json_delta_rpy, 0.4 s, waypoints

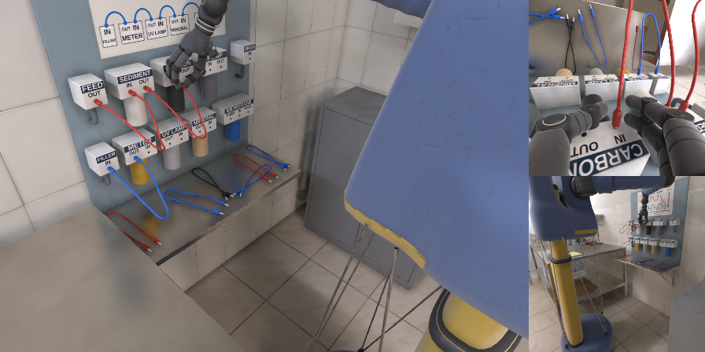R 879 81 1217, 26 36 -90, -10 93 35, 23, tips 0 -24 176, 15 22 178, -15 22 178. Base. Camera -124 678 1644, 58 -58 -57, -69 -73 4

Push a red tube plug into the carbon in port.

{"arm": {"position": {"x": 1.1, "y": 1.5, "z": -0.5}, "rotation": {"roll": 0.0, "pitch": 0.1, "yaw": 0.0}, "grip": 0.09, "thumb": {"thumb_x": 0.0, "thumb_y": 4.0, "thumb_z": 0.0}, "index": {"index_x": 0.0, "index_y": -5.0, "index_z": 0.0}, "middle": {"middle_x": 0.0, "middle_y": -4.0, "middle_z": 0.0}}, "base": {"forward": -0.1, "left": -0.1, "turn_left": 0.0}}
